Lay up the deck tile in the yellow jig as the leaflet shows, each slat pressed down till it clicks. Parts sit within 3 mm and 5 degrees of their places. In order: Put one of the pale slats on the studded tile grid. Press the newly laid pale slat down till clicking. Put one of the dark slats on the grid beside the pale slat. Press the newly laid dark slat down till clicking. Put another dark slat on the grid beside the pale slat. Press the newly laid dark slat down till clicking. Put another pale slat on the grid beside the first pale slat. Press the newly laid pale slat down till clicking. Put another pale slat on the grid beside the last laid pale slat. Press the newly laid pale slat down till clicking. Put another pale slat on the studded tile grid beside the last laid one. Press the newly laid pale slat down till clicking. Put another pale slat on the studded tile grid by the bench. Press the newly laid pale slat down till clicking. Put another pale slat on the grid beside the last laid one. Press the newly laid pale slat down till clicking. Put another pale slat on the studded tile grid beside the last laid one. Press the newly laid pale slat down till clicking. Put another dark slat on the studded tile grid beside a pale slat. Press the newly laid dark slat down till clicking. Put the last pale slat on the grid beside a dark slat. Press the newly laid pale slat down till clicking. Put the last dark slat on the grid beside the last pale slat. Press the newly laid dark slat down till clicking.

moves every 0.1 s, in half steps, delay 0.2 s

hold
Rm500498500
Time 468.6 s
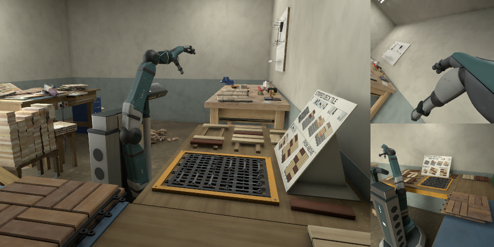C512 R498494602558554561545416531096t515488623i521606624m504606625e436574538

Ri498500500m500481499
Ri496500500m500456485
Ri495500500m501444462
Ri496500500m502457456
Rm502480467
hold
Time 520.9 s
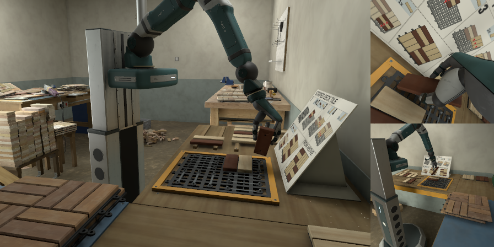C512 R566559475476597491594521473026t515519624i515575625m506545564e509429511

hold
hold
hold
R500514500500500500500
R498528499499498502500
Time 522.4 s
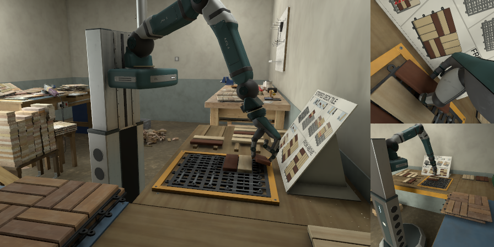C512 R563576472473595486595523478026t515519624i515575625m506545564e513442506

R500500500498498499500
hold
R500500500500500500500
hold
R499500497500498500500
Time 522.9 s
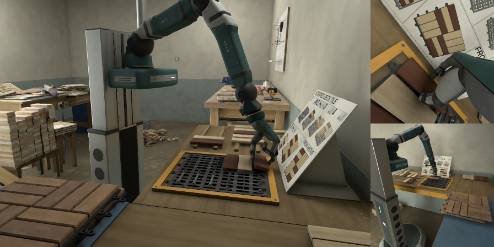C512 R563577472474595486595523478026t515519624i515575625m506545564e513442506

hold
R498504496499498502500
R497508498
hold
hold
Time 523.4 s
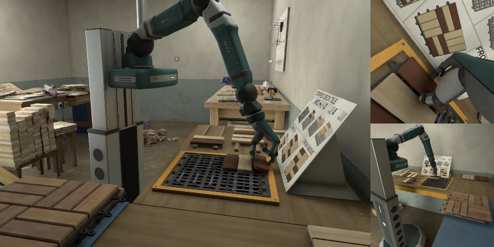C512 R562578471473595485595524480026t515519624i515575625m506545564e514443505

hold
Rt500506499i501494499
Rt500499500i500499500
Rt500498500i500502500
Rt500497500i500503500
Ri500502500
hold
Rt500497500i500502500m500499502
Ri500503500m500499505
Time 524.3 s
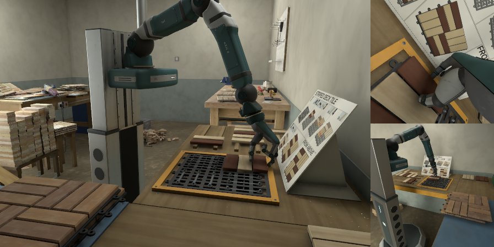C512 R562578471473595485595524480031t515515624i515577625m506545564e514443505

Rm500500506
Rm500500506
R500492500498500499500m500500506
R500478500
R500474500496500495500
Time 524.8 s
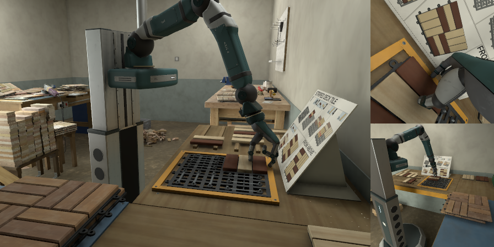C512 R562578471473595485595524480034t515513624i515580625m506544570e513443505

R498484503491500488500m500500501
R495494504487500483500t500512500i500488500
R492498505485498479500
R492500505487498480500t500512500i500488500
R495502504489500484500t500509500i500496500
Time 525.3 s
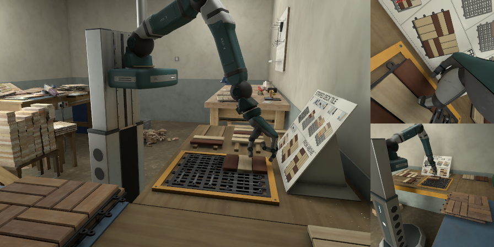C512 R562574471483596477597512479027t515517624i515575625m506544574e512439506

R496502502493500489500t500502500i500496500
Rt500503500i500496500
Rt500501500i500499500
Rt501506499i501495499m500500499
Rt500502500i500498500m500500501
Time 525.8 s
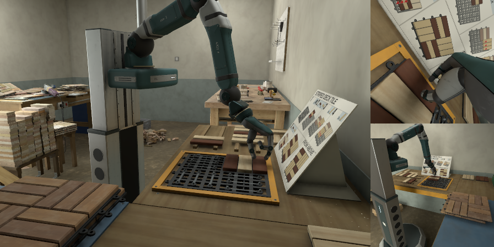C512 R561574472494595470598500479013t515527624i515566625m506544574e512439506

Ri500499500
R500504500t500503500i500498500m499500500
R500506500t499500500i500501500m499500500
R500506500
R501506498t500498500
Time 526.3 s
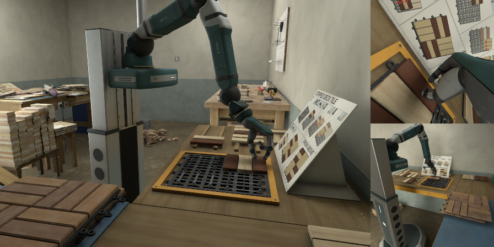C512 R561574472493595470598500479008t515531624i516563625m506544574e513440506

R501506498m501500500
R500506500
R500506500
R500508500
R500512500t500501500
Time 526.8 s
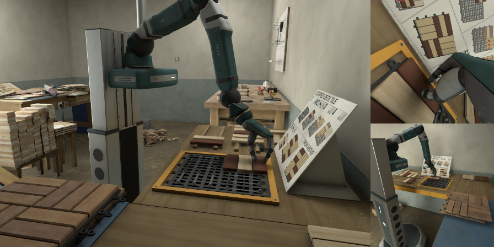C512 R561576472493595470598500479010t515529624i516564625m507544574e513441506

R500518500t500506499i500496499m500500499
R500522500t501511498i501491498m500500497
R500524500t502514497i502489497
Rm500500497
R504516498t502510498i500497499
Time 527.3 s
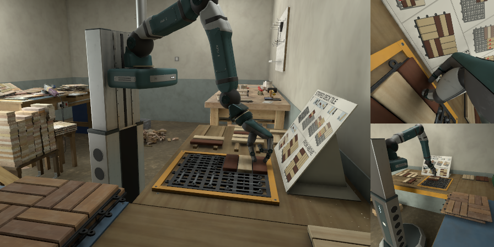C512 R561577472493595470598500479006t514531624i516560624m507544572e513442505

R507506497t501502499i499505501m500500501
R507494500t501494501i498512503
R503482502t501490502i499513503m499499503
R501478503t500490502m499500502
hold
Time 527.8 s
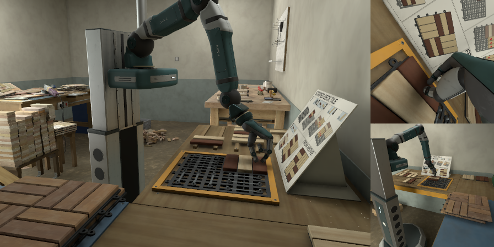C512 R561576472493595471598501479005t515533623i516561624m507544572e513440506

Rt500498500m500500501
Ri499501500
hold
R499494502t500489500i499511500
R500484500t500486500i500514500
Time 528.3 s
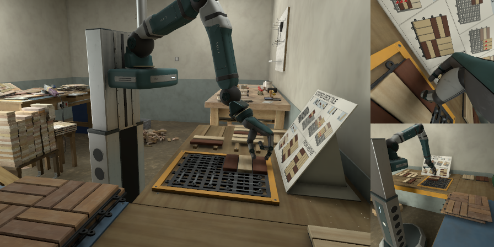C512 R562574472493595470598500479015t515526624i515568625m506543574e512439506

R500476500t500488500
R498476499
R500482500
hold
hold
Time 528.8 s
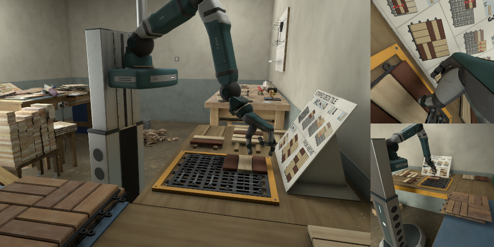C512 R561569472494595470598500479035t515513625i515581625m506543574e511435507

hold
B499500504
B494500514
B488500529
B482499543
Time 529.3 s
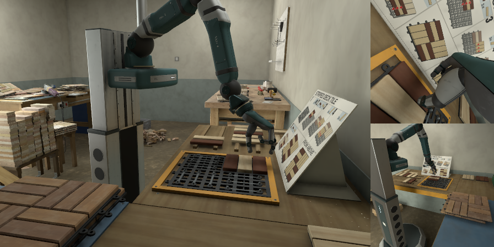C512 R562569473494595470598500480035t515512625i515582625m506543574e510435509

R498498503 B477499555
B473499563
B471498569
R500498500 B470498573
B470498569
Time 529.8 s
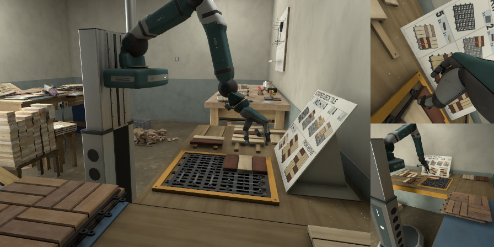C512 R565569504500595470600500499035t515512625i515582625m506543574e507435531

R500500500 B472498564
B476499556
B481499544
R501502498 B487499532
B493500518
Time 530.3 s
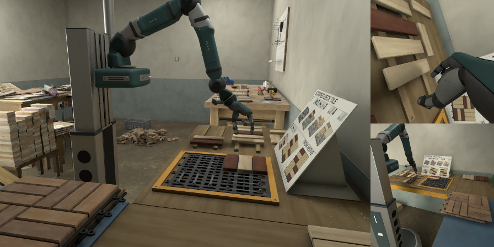C512 R560568542507595470597500523035t515512625i515582625m506543574e498435554

B501500509
R502502497 B513500514
R504502500 B528500529
B540501546
B550502558
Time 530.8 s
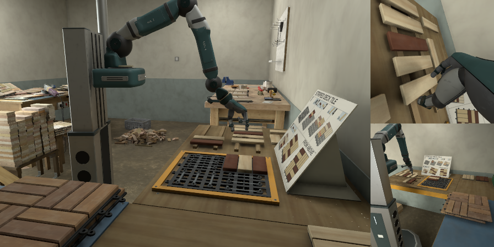C512 R562568553509595471595500530035t515512625i515582625m506543574e503435560

B557503565
R500500500 B559503568
B558504567
R499500502 B554503561
B546502550
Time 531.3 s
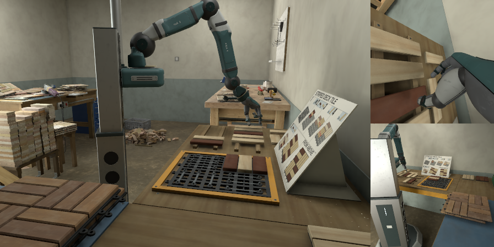C512 R590569592515595474586500551035t515512625i515582625m506543574e531435587

R498498499 B534501538
B521501525
R497496498
R498498496
hold
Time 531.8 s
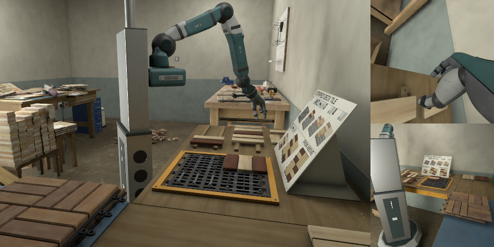C512 R603569621519595476577500563035t515512625i515582625m506543574e543435603

hold
hold
hold
hold
R502502478503510502500
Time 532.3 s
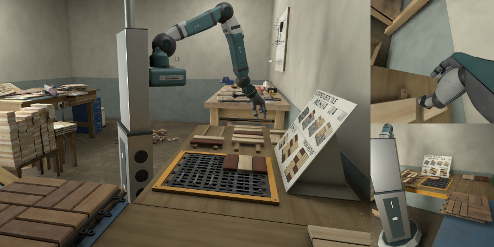C512 R603569620519595476578500563035t515512625i515582625m506543574e543435602

R505504454507520504500
R505504430511528505500
R507504413514536504500
R509504398516544505500
R509504386517550506500
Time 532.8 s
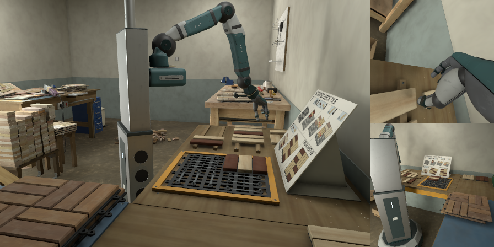C512 R603569609513597480587499549035t515512625i515582625m506543574e545435594

R509504379520552505500
R507502378518552504500
R508506380517550503500
R508510385516546501500
R505516400513540501500
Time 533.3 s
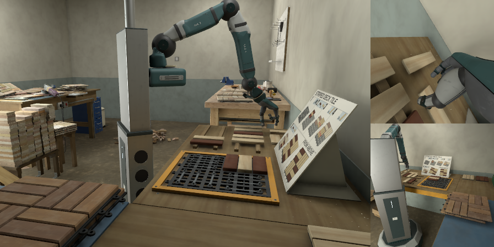C512 R604571579502600495600498503035t515512625i515582625m506543574e546435576

R503520419512532500500
R502524447507520500500
R502526471503510499500
R500518486500504500500
hold
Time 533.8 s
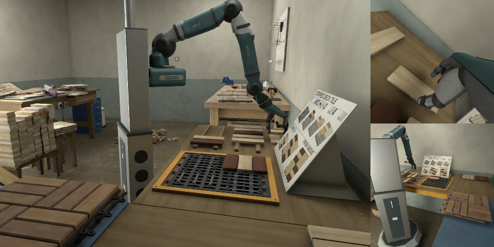C512 R605576559501600506597500474035t515512625i515582625m506543574e548441565

R498500499500500500500
hold
R501498503
R501490510500498500500
R499484521500496500500
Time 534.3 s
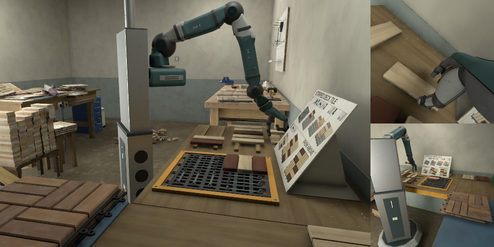C512 R605577558502600506596500473035t515512625i515582625m506543574e548442565

R499498521
R500514514500498500500
R502514508
hold
R499500502
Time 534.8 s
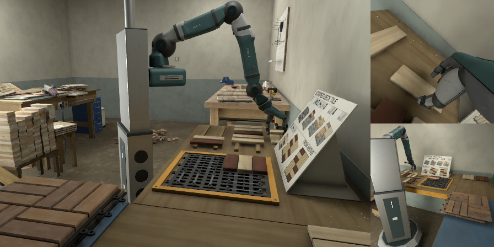C512 R605577562501600506597500475035t515512625i515582625m506543574e549442567

hold
R500502500
R499510502
R499520502
R499524502
